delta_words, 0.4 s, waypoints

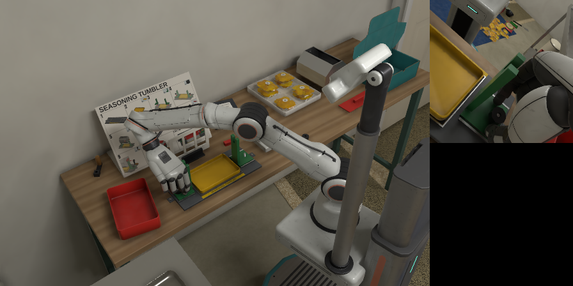R -219 1177 1093, 1 100 1, 70 0 -71, 17, tips 21 39 177, 30 96 179, 1 59 102, -16 57 94, -31 56 85. Base. Camera 1218, -4 66 75, 100 7 0

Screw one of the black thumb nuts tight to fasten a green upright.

R left 1 near 1 tipaway 0 close 1t500503500i496500500m503502503r500500500l501500500 B500500500
